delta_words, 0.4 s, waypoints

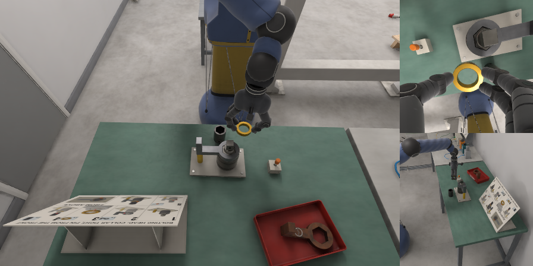R 152 605 434, 0 100 0, -95 0 32, 48, tips 0 -35 176, 15 36 178, -15 35 177. Base. Camera 1634, -2 83 56, 100 2 0

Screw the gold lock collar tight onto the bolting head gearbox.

R left 47 up 27 near 52 ccw 32 tipleft 1 close 15t500530489i500476493m500477493 B500500500
